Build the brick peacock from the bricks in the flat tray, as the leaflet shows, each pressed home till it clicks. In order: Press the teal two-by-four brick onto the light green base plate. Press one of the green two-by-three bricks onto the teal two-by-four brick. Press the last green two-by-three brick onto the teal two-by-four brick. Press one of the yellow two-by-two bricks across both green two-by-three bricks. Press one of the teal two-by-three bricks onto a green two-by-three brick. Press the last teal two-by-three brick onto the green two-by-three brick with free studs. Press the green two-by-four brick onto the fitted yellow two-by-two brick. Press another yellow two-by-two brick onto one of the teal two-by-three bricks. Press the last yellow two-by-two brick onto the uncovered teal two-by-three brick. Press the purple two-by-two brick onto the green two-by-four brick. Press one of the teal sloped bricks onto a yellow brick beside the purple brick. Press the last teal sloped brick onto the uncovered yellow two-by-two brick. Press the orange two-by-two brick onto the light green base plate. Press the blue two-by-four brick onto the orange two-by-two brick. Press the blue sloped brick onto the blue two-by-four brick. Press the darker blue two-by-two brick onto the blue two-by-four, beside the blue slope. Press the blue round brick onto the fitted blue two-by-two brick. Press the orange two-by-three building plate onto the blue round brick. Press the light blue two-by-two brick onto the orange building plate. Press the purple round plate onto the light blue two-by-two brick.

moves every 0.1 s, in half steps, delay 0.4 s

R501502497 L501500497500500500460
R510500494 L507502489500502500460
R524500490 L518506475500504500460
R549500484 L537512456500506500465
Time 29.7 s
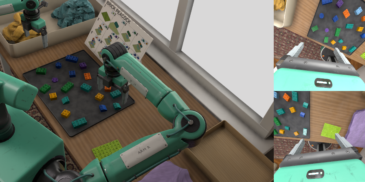C546 R502737468500600500582500442110e563696399 L408741547501600499582499443110e324701509

R573498478 L552518440500510500500
R592498474 L563524426500512500500
R598498472 L566526420502512499500e540478515
R598498472 L566528420502512499500
R596498473e519504439 L564528421500514500500
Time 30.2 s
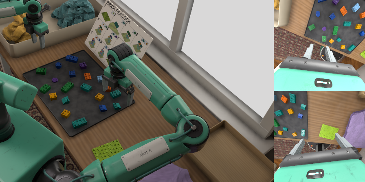C546 R509737466500600500582500442110e565697395 L414743541501600499580499440043e325700510

R598500472 L564532421500514500500
R598500472 L565534422500512500500
R598502472 L565536422500512500500
R598502472 L565538422499514498500e577484518
R598504472 L563542423499514498500
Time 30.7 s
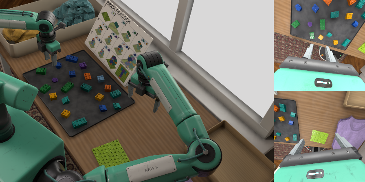C546 R535736459499600501582501442110e573702378 L431750520500600500572500431043e336697514

R595504472e504502465 L560544426499512498500
R596504473 L560550426499512498500
R595504474 L557554429500514500500
R592504474 L553562434500514500500
R587504474 L549570439499514498500e589516504
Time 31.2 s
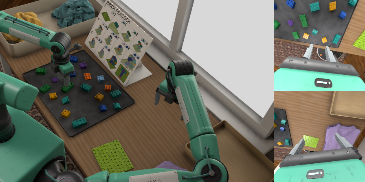C546 R562736451499600501582501443110e576706364 L448760500500600500563500423043e355694520

R570504480 L541576449501510497500
R545502486 L530580461501506497500
R524502493 L518572475499504498500
R508500498 L507554489
L501530494
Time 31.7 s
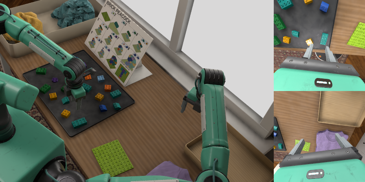C546 R587737444499600501582501442110e577708356 L463777482500600500553500415043e380698523

L497514499
L497504499
hold
hold
hold
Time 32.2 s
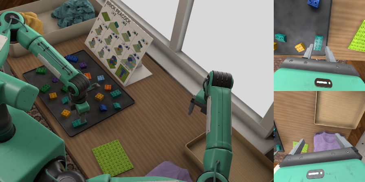C546 R592737443500600501582501442110e577708355 L467790477500600500551500414043e391706523

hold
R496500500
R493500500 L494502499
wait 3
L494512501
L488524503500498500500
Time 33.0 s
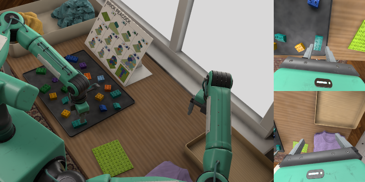C546 R592737443500600501582501442110e577708355 L466791477500600500551500414043e391706523

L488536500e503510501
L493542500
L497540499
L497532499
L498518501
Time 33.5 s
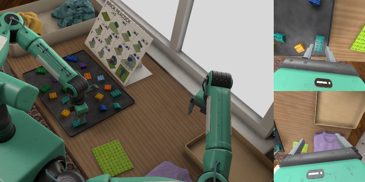C546 R592737443500600501582501442110e577708354 L465794478500600500552500415043e390708524

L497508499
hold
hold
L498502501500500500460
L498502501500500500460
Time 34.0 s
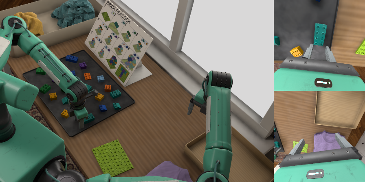C546 R592737443500600501582501442110e577708354 L465801478500600500552500415043e392712524

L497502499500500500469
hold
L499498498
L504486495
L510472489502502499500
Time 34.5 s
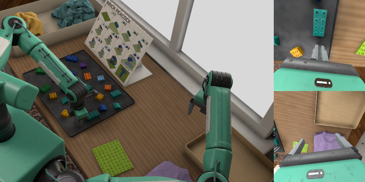C546 R592737443500600501582501442110e577708354 L465802478500600500552500415000e392712524

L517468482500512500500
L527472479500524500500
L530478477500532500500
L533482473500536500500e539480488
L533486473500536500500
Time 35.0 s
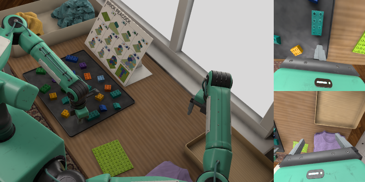C546 R591737443500600501582501442110e577708354 L466798476500600500551500414000e393711524

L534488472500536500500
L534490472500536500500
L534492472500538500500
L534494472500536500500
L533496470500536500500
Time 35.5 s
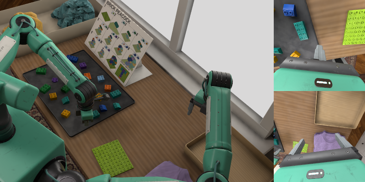C546 R592737443500600501582501442110e577708354 L475792469500600500522500403000e403707521

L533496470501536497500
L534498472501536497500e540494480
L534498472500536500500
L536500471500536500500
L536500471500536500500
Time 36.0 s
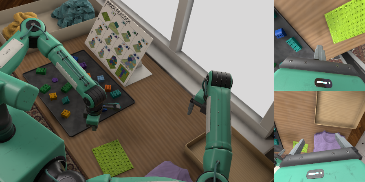C546 R592737443500600501582501442110e577708355 L485790461499600500488500401000e415707517

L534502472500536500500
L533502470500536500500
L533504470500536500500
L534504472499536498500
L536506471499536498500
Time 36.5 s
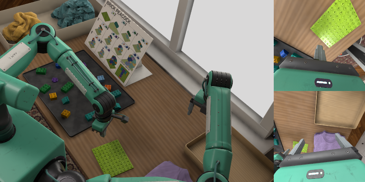C546 R592737443500600501582501442110e577708355 L495789454500600500455500411000e426708511

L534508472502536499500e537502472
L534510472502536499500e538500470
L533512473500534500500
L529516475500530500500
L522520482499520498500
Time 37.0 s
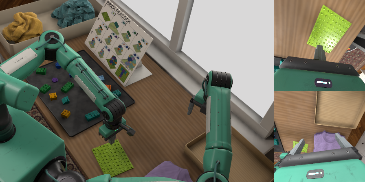C546 R592737443500600501582501442110e577708355 L505790446500600500428499431000e436712505

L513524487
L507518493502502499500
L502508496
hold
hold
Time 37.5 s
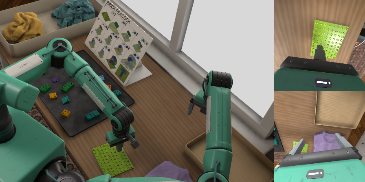C546 R592737443500600501582501442110e577708355 L513794439500600500413500451000e444715498

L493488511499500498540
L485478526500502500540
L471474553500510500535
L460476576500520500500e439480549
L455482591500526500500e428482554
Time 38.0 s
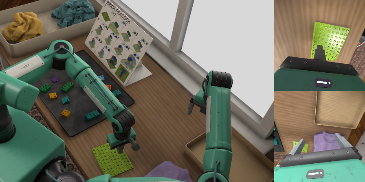C546 R592737443500600501582501442110e577708355 L514796439500600500412500452000e446716497

L453488595500528500500e428482547
L451492596501530502500
L452492598501530502500
L451496596500530500500
L451500596500530500500
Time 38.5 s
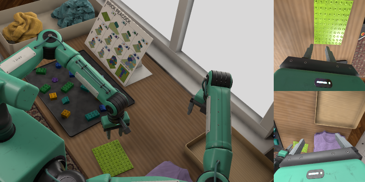C546 R591737443500600501582501442110e577708355 L506789457501600500406500466043e433712507

L452500598500530500500e424494528
L454500597500530500500e428492524
L454500597501530502500
L451504596501530502500
L451506596500530500500
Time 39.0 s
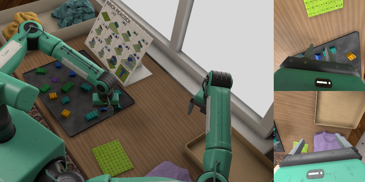C546 R591737443500600501582501442110e577708355 L493788483500600500400500494043e411712519

L450506599500530500500e442500510
L451508596500530500500
L453510595502530499500
L453514592503530501500
L457518583501526502500
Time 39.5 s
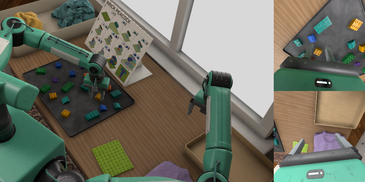C546 R592737443500600501582501442110e577708354 L481788510500600499402500522043e392714524

L470520561500516500500
L482518535e491504501
L491512515e500496500
L496506505
hold
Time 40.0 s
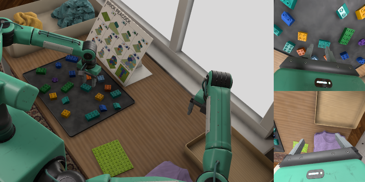C546 R591737443500600501582501442110e577708354 L470792534500600499411500546043e380717526

hold
hold
L499500498500502500500
hold
L500494493
L501484483
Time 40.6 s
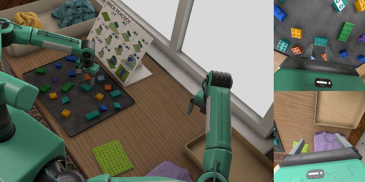C546 R591737443500600501582501442110e577708354 L469793538500600500411501547043e378717526

L506476461500506500500
L512476432500516500500
L517484410500524500500
L520494399500530500500e527484498
L520500396500532500500
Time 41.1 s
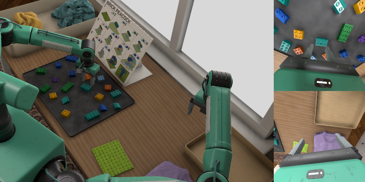C546 R591737443500600501582501442110e577708354 L469791535500600499412501548043e378717526

L520506396500532500500
L518514400500532500500
L518518404499530498500
L516522422499522498500e539500495
L507522451500510500500
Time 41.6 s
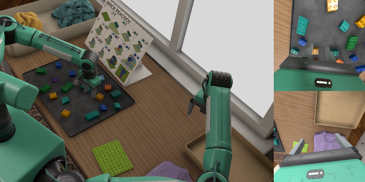C546 R592737443500600501582501442110e577708354 L474788510500600500427500568043e383713525

L503518475500504500500
L500512488
hold
hold
hold
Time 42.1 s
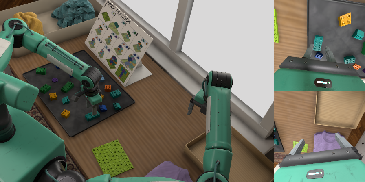C546 R592737443500600501582501442110e577708354 L478793490500600500441500581043e394715524

hold
L501508502500498500500
L502518503
L501528502500498500500
L500532500
L499528498
L497520499
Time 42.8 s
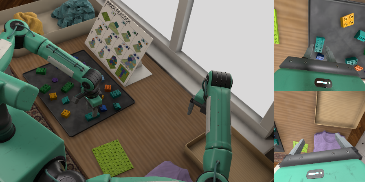C546 R591737443500600501582501442110e577708354 L479795490500600500441500581043e395716524

L497512499
hold
hold
L497502499500500500460
L497502499500500500460
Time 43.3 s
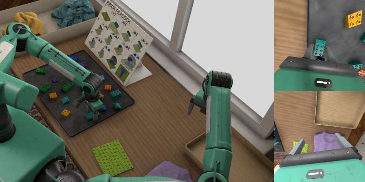C546 R592737443500600501582501442110e577708354 L479801490500600500440500580043e396720524

L497502499500500500467
hold
L499500498
L501486494
L505472490500498500500
L512468478500488500500
L521470469499476498500
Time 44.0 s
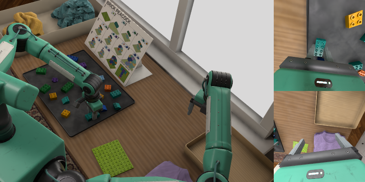C546 R592737443500600501582501442110e577708354 L479801490500600500440500580030e396720524

L525474464499470498500e536480490
L524480462500466500500e538480489
L524486459500464500500e541484486
L526490458500464500500
L527488460499464498500
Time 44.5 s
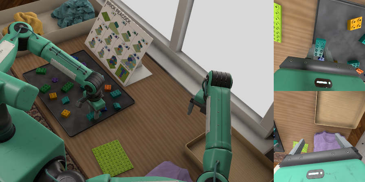C546 R592737443500600501582501442110e577708354 L482795486500600500433500574030e399718523

L527490460499466498500
L526494458500466500500
L526496458500464500500
L526498458499464498500
L526498458499466498500e540492480
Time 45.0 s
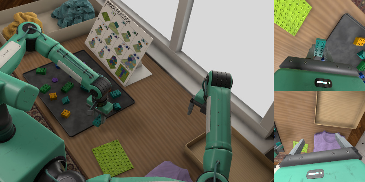C546 R592737443500600501582501442110e577708355 L489791475500600500413500549030e410715519

L526498458500466500500e545486474
L528500457500464500500
L528502457500464500500
L529502459499464498500
L526504458499464498500
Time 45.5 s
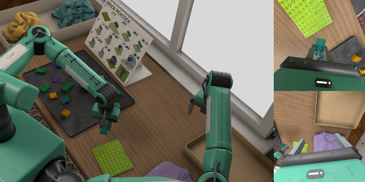C546 R592737443500600501582501442110e577708355 L497789464500600499402500518030e421714515

L526506458500464500500
L526508458500466500500
L526510458500466500500
L524512462501466497500
L521516466501470497500e531498474
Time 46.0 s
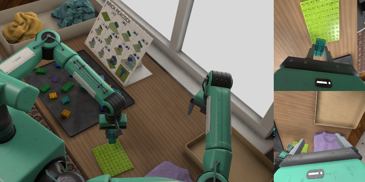C546 R592737443500600501582501442110e577709355 L505789452500600499401500484030e432714508

L516522473500482500500
L511524479
L504518491499498498500
L501508497
L497502499500500500500
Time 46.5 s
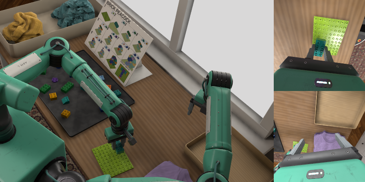C546 R592737443500600501582501442110e577708355 L512792442501600500411500454030e442716500

hold
hold
hold
hold
hold
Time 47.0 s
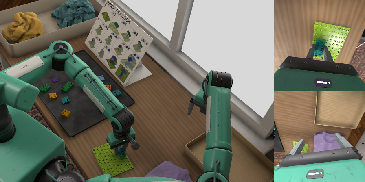C546 R591737443500600501582501442110e577708355 L514796439500600499413500451030e445718498

hold
L496512498
L495522496501498502500
L495520496
L497512499
L497508499
L497510499
L499514498
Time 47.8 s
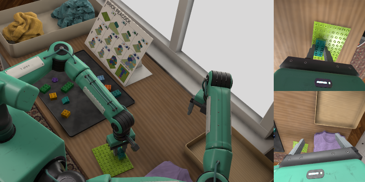C546 R592737443500600501582501442110e577708355 L513798439500600500413500451030e445719497

L499520498
L497528499
L497534499
L497532499498500501500
hold
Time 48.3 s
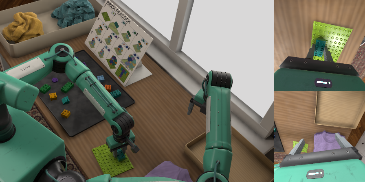C546 R591737443500600501582501442110e577708355 L513800439499600500413500451030e446721497

hold
L497516499
L497504499
L497502499
L497500499500500500513
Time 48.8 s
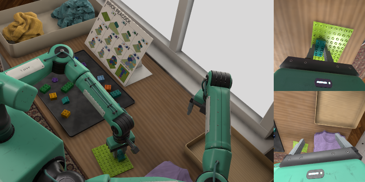C546 R591737443500600501582501442110e577708355 L513801439499600500413500451030e446722497

hold
hold
hold
L497498499
L493484504e497480502
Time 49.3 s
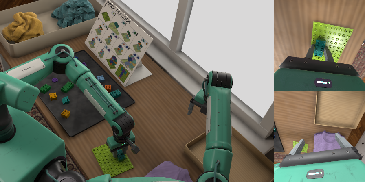C546 R592737443500600501582501442110e577708355 L514801439499600500413499451043e446722497

Re500492507 L486468511500502500500e482468513
L465456531500510500500e462464533
R496498500500500500500 L442450550500518500500e439460549
L424464563500522500500e421468558
L421472570500524500500e413470556
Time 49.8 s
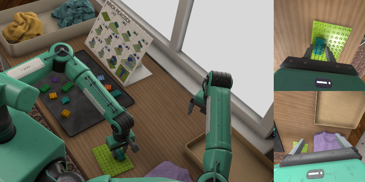C546 R592738443500600501582501442110e577709355 L513799439499600500413499451043e445720497

L419480574500526500500
L417486575500526500500
L416490573500526500500
L414494574501526502500e397486538
L414498574501524502500e397488531
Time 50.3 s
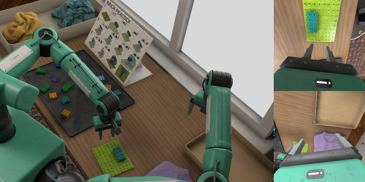C546 R591737443500600501582501442110e577708355 L496788455500600500405500468043e428712510

L416500573500524500500e391492525
L414502574500526500500e385496519
L417502575500526500500e385496512
L416504573501524502500
L416508573501524502500
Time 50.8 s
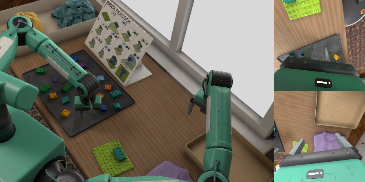C546 R592737443500600501582501442110e577707355 L474786475500600500400500491043e400710522

L416508573500526500500
L416510573500526500500
L416512573501524502500e401504481
L416514573501524502500e410500476
L416514573500526500500
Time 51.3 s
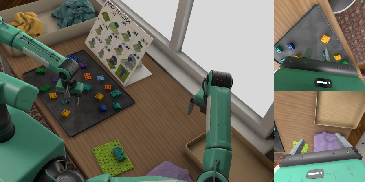C546 R592737443500600501582501442110e577708355 L452786495500600500401500515043e369711525

L418516572500526500500
L421520570501524502500
L428522563501522502500
L446522545500514500500
L466520525502506499500e478500488
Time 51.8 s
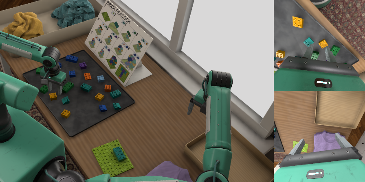C546 R591737443500600501582501442110e577708355 L430789516501600499407501538043e341714519

L484514512
L496506505
hold
hold
hold
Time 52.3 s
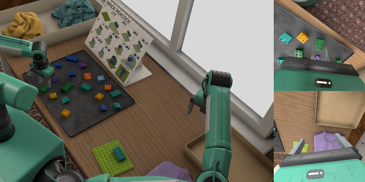C546 R591737443500600501582501442110e577708355 L416794528501600499413501550043e326717513

hold
hold
L501500497
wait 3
L504516500
L507530500500498500500
